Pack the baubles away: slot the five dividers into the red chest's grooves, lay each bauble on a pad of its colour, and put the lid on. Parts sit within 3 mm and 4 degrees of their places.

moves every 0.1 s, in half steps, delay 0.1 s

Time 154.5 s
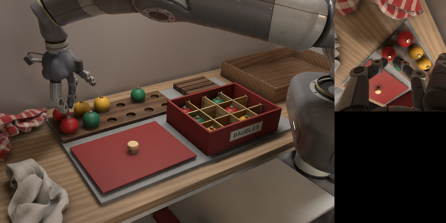C529 R430627482502600508523492597012t500481675i530623658m500517678r470625657e499530413

R500528502
R500528500
R500520500
R500512500
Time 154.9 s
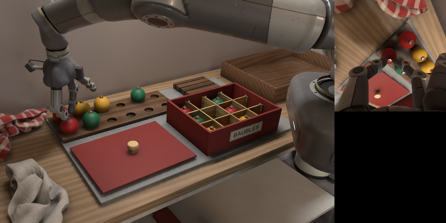C529 R430633482502600508522492597016t500479676i530623658m500518678r470625657e499533414

hold
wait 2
Rt500504500m500495500
hold
Rt500504500m500495500
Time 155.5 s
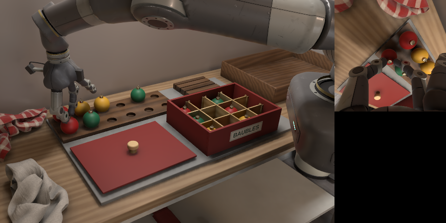C529 R430634482502600508523492597015t500480676i530623658m500518678r470625657e499533414

Rt500501500i500501499m500498499r500499501
Ri500499500m500498499r500496503
Rt500502500i500498501m500497499r500495504
Ri500499501r500495505
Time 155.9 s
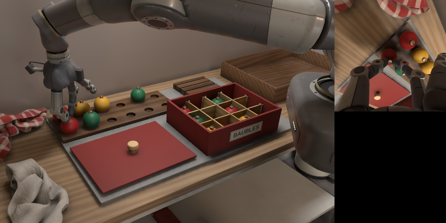C529 R430634482502600508523492597009t500482676i530621661m500515678r470622659e499533414

Rt500502499i500501499r500496503
hold
Rr500497502
Ri500499501
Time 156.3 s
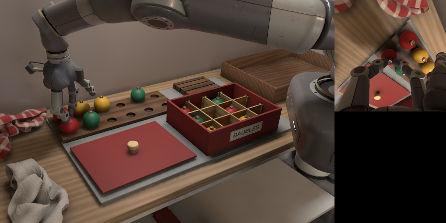C529 R430634482502600508523492597009t500482676i530620661m500514678r470617663e499533414

Rt500503499i500496503m500496498r500498502
Rm500495498r500496503
R500498500r500495503
Ri500496503r500495503
R500498500i500495503r500497502
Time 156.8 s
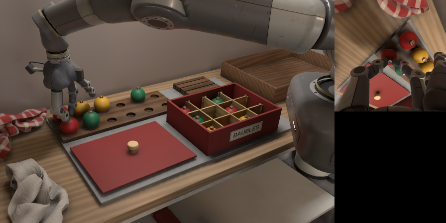C529 R430634482502600508523492597008t500482676i530616664m500514678r470613666e499533414

R500496500m500496499
hold
R500496500i500498501r500499501
R500496500
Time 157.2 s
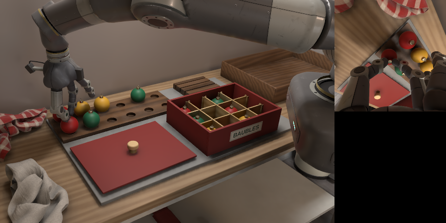C529 R430633482502600508523492597008t500483676i530611668m500514678r470610668e499533414

hold
hold
hold
R500488500
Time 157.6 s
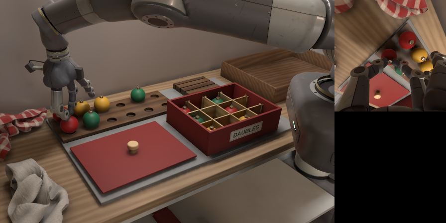C529 R430633482502600508523492597008t500483676i530609668m500514678r470610668e499533414

R502472502
R513448505
R529430510
R549424517
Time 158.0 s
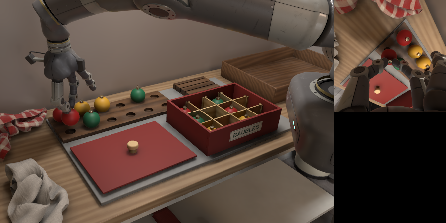C529 R432625483501600508523492597008t500483676i530609668m500514678r470610668e500528413

R569430523
R585448530e523438482
R594468534
R598486535502500498500
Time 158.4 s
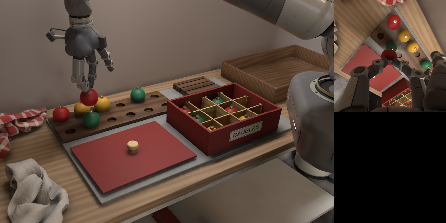C529 R448611488501600508522492597008t500483676i530609668m500514678r470610668e505513409

R598496535
R601500536
R601500536
R601500536
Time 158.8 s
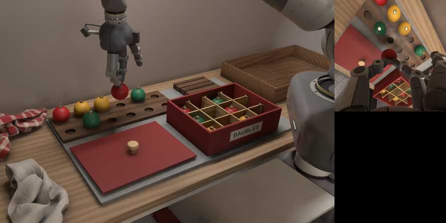C529 R470610496501600509522491597008t500483676i530609668m500514678r470610668e510502409

R600498534502500498500e518474514
R600498534
R598500535
R599500537
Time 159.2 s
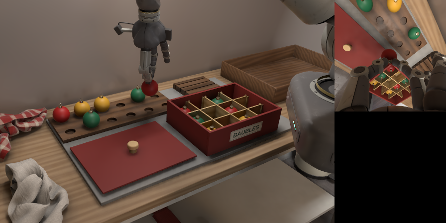C529 R493610504502600509522491597008t500483676i530609668m500514678r470610668e515495413

R601500536
R600500534502500498500
R600500534
R601500536e523482540
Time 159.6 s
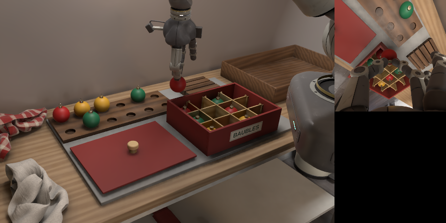C529 R515610512502600510522490597008t500483676i530609668m500514678r470610668e521488421

R601500536e524484542
R600498534502502500500e527484545
R600498534
R598502535
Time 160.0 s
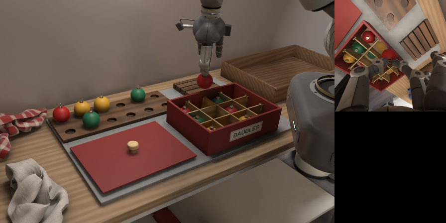C529 R538610520502599510522489597008t500483676i530609668m500514678r470610668e527484431

R594508536
R581514531
R565520522
R544518514
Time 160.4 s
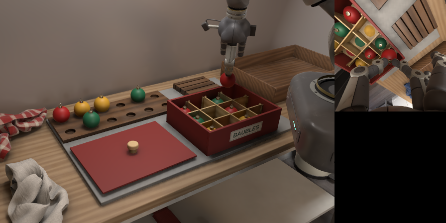C529 R557613527502599510523489597008t500483676i530609668m500514678r470610668e534482444

R527512508
R513504503
hold
hold
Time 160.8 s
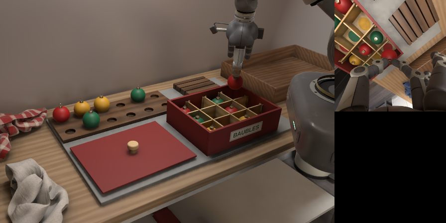C529 R562615528502599511523489597008t500483676i530609668m500514678r470610668e536483450

R498500500
hold
hold
R500516502
R501534504
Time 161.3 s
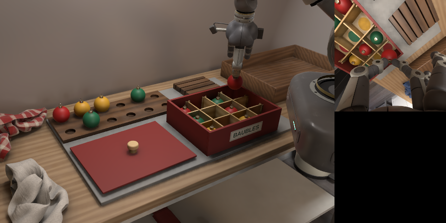C529 R562615528502599511523489597008t500483676i530609668m500514678r470610668e536483449

R501552504e486528530
R500564502e485534534
R500562498
R502550500
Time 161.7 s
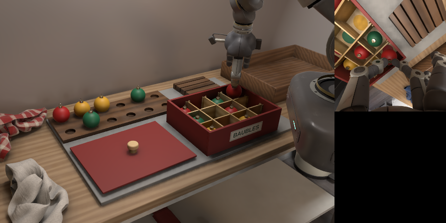C529 R562626529503599510523489597008t500483676i530609668m500514678r470610668e533489456

R500532500
R500518500
R500508500
hold
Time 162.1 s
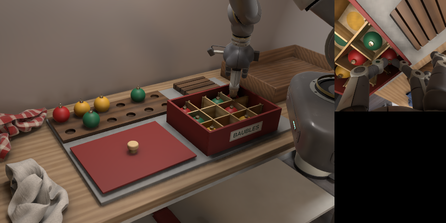C529 R562634529503599510523489597008t500483676i530609668m500514678r470610668e533493460

hold
Rt500501499m500498499
Rt500499500m500499500
R500498500t500498500m500502500
R500494500
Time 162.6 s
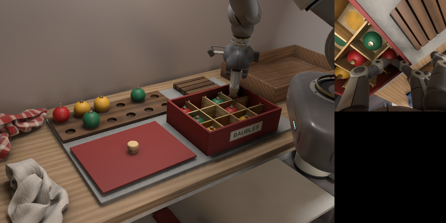C529 R562634529502599511523489597009t500482675i530609668m500514678r470610668e533493461

R500486500
R500476500t500501500i500505497m500502500r500505497
R487462499t500501500i500510493m500501500r500510493
R468448495i500511492r500511492
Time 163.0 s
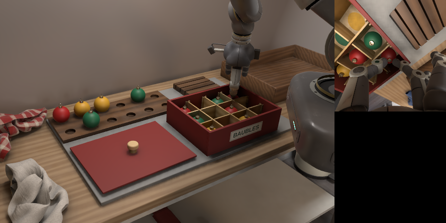C529 R562631529502599511523489597012t500481676i530610668m500516678r470611668e533491459

R441452493i500510493r500509493
R416472491i500507495r500506495
R401490490t500499500e456520451
R397498489i500501499r500502498e455526455
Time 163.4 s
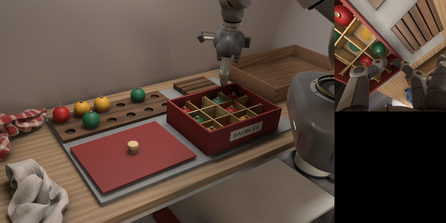C529 R550622528502599511523489597012t500482676i530623658m500516678r470622659e530488448

R397500489498498500500i500501499e460526462
R397502489r500501499
R397502489i500503497r500503497
R397500489
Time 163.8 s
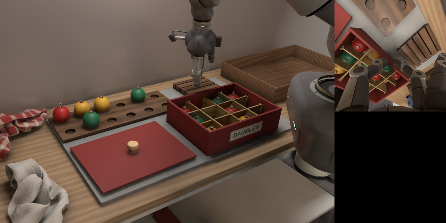C529 R527622525502599510522490597012t500481676i530623659m500516678r470622659e520494439

R397500489
R397500491498500500500i500503497
R397500491
R397500489e473538482
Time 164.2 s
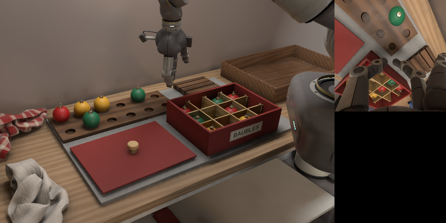C529 R504622523503600509522490597012t500481676i530622659m500516678r470622659e514501433

R397500489500500502500e474540483
R397500489e477540491
R399500490e481540498
R397500489498500502500e482542504
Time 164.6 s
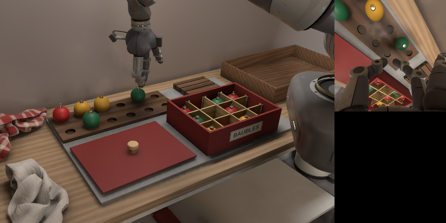C529 R481622520503600509522491597012t500481676i530622659m500516678r470622659e508510430

R401502488
R408506490
R421512494
R439518495
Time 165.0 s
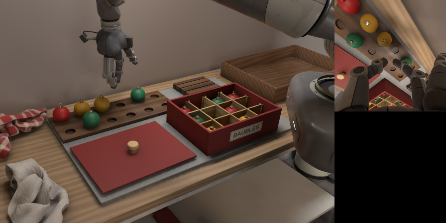C529 R459622518503600508523491597012t500481676i530622659m500516678r470622659e504520432

R462520496
R483518498
R494512501
hold
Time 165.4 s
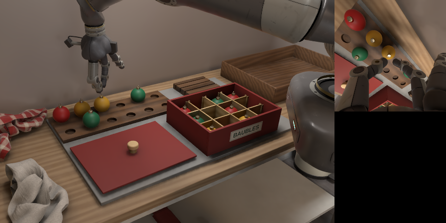C529 R449627517503600508522491597012t500481676i530622659m500516678r470622659e503527435

hold
hold
R500510498t500499500m500502500
R500520498
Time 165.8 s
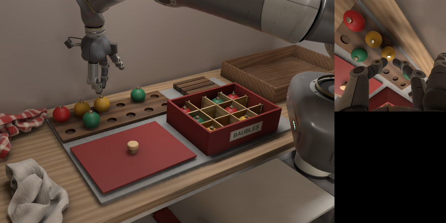C529 R449627517502600508522491597012t500481676i530622659m500516678r470622659e503528435

R500528500
R500528500
R500520500
R498510500
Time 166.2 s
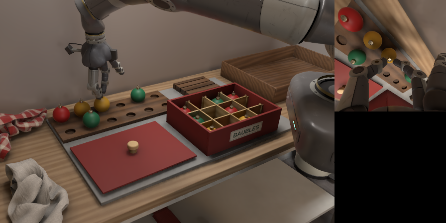C529 R449633517502600508523492597015t500480676i530622659m500518678r470622659e502530435

R500504500
R500502500
hold
hold
Rt500504500i500503498m500496500r500502498
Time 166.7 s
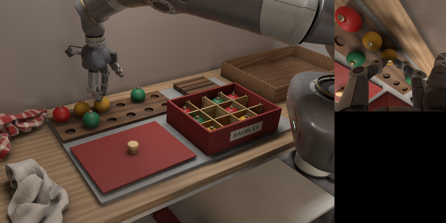C529 R449634517502600508522491597015t500480676i530622659m500518678r470622659e502531436

Rm500495500
Rt500504500m500495500
Rt500501500i500499501m500497499r500502498
Ri500496503r500501499
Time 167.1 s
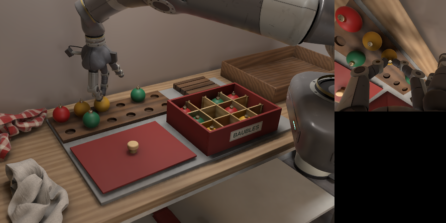C529 R449634517502600508522491597009t500482676i530624657m500515679r470621660e502531436

Rt500503499i500494505m500497498r500500499
Rm500497499r500500499
Rt500503499i500497503r500501499
hold
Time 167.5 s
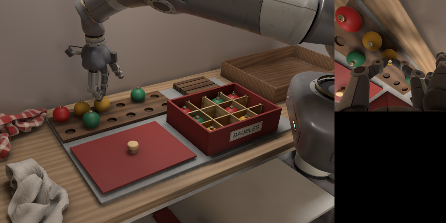C529 R449634517502600508522492597009t500482676i530619662m500515678r470617664e502531436

Rt500503499i500497502m500496499
Rt500504499i500499501r500502498
R500498500i500499501m500495499r500501499
Ri500497502r500501499
Ri500499501m500495498r500502499
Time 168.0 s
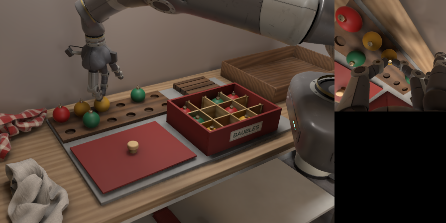C529 R449634517502600508522492597008t500483676i530618663m500514678r470615665e502531436

R500498500
R500496500i500499501
R500494500i500499500r500501499
Rr500499500
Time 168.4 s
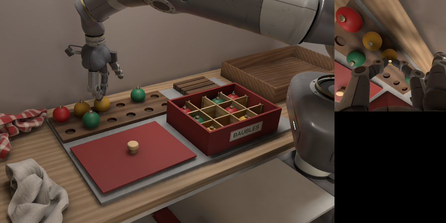C529 R449634517502600508523491597008t500483676i530616664m500514678r470616665e502531436

hold
Ri500504497r500497502
Rr500495504
hold
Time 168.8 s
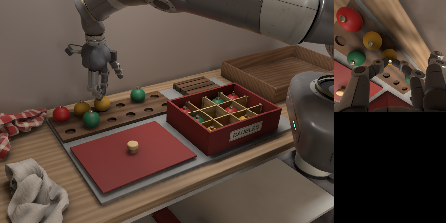C529 R449633517502600508522491597008t500483676i530610669m500514678r470614665e502531436

R502496500
R506486499r500500499
R514472499
R533450501r500501499e506458482
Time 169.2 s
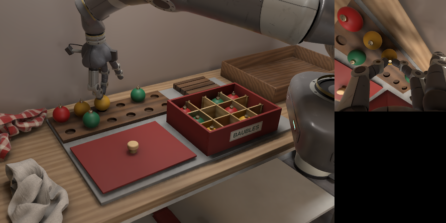C529 R449632517502600508522491597008t500483676i530614666m500514678r470610669e502530435

R551432501r500499501e513440475
R567426497e520424473
R582432498e525424474
R592448497e527430475
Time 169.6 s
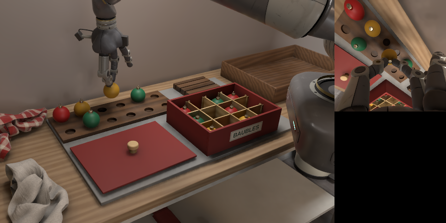C529 R460619517501600509523491597008t500483676i530614666m500514678r470610668e505516430

R602466497e529438481
R606482498e527446485
R608494498
R608500498
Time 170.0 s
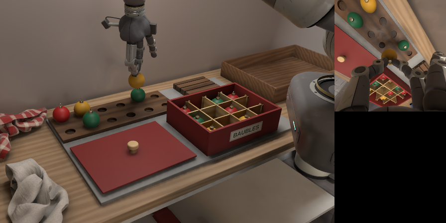C529 R482610516501600509522491597008t500483676i530614666m500514678r470609669e512502425

R608500498
R608500498
R608500498502500498500
R608500498e528468508
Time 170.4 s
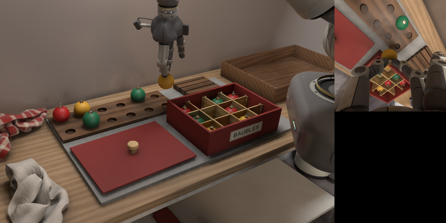C529 R506610516501600509522491597008t500483676i530614666m500514678r470609669e519491426

R606500498e530470514
R606500498e533470519
R606500498
R608500498
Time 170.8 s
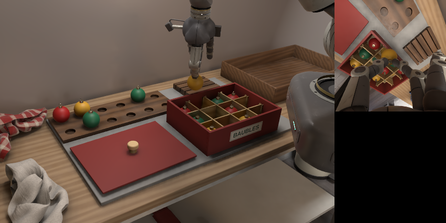C529 R530610515501600509522491597008t500483676i530614666m500514678r470609669e527483429

R608500498
R606502498
R602506499
R588514498
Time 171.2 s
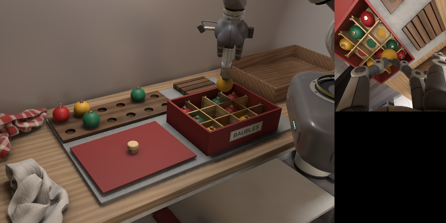C529 R554611515501600509522491597008t500483676i530614666m500514678r470609669e537476436

R571520498e518498535
R549518497
R529512500
R512506499
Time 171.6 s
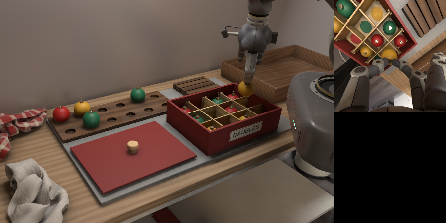C529 R570614514502600509522491597008t500483676i530614666m500514678r470609669e542475444

hold
hold
Rm500496499
R500502502
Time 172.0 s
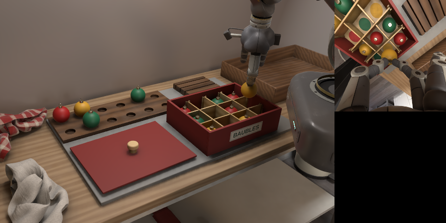C529 R571615514502600509522491597008t500483676i530614666m500514678r470609669e543475445

R500516502
R500532500
R500550500
R500564500
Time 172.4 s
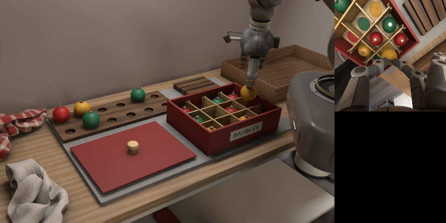C529 R572619514502600509522491597008t500483676i530614666m500514678r470609669e542477447

R500560500502500500500
R500548500
R500532500
R500520500
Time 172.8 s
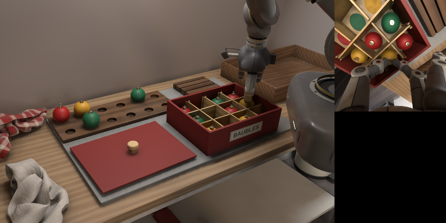C529 R571632514503600509522490597008t500483676i530614666m500514678r470609669e541483457

R500508500
hold
hold
hold
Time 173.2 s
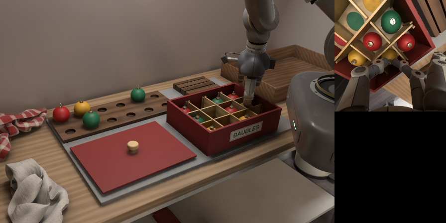C529 R571634514502599510522490597008t500483676i530614666m500514678r470609669e541484459

Rt500501499i500501499m500497499
Rt500501500i500501500m500499500
Rt500498500m500502500
Rt500498500i500501499m500503500
Rt500498500
Ri500498502
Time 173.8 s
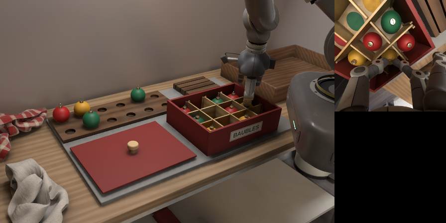C529 R571634514502599510522490597011t500482676i530614666m500516679r470609669e541484459

R500498500
R500494500i500499501
R500486500i500504497r500504497
R500476500i500508493r500510493
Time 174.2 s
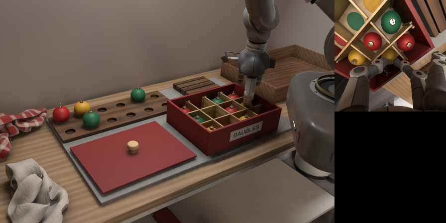C529 R572633514502599510522490597013t500481676i530613667m500517679r470609669e541484459

R488460503i500507494r500512491
R465448508498504500500i500508493m500499500r500510492
R435454513498506500500i500510492r500507494e460502443
R410474519500508500500i500508493
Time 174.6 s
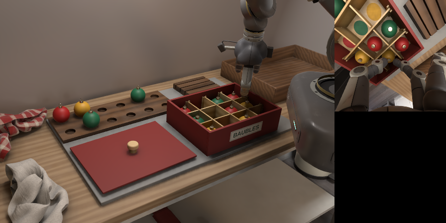C529 R566624516502600509524490597013t500481676i530617663m500517679r470621660e540480451

R397492524500510500500
R395498526500512500500i500502498
R395500524498512500500r500501499
R394500522498510500500
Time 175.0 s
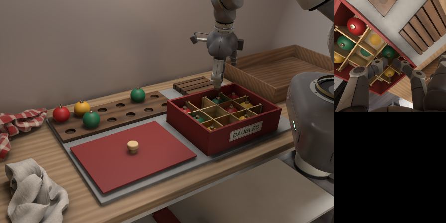C529 R544622521503600509532491594012t500481676i530624658m500517678r470624658e528487442

R395500524500510500500
R397500524500510502500e457548483
R397500524500510502500e460550489
R394502522500510502500
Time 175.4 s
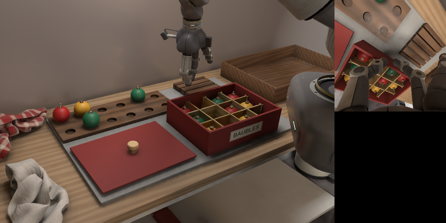C529 R520622526504600508540491591012t500481676i530624657m500517678r470625657e518497438

R395502524500510502500
R395500524500510502500
R399500523500510502500
R404504522500510502500
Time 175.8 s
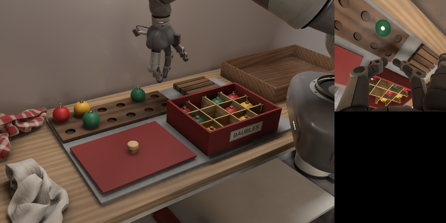C529 R497622531505600507547491588012t500481676i530624657m500517678r470625657e511508438

R418510519500508502500
R436518515500506502500
R459522509
R481520504500502502500
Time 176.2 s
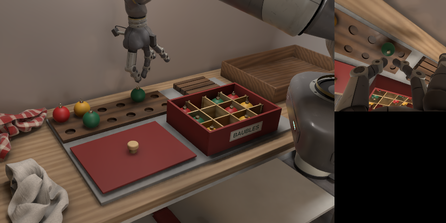C529 R480625535505600507552492585012t500481676i530624657m500517678r470625657e507519442

R495512503
hold
hold
hold
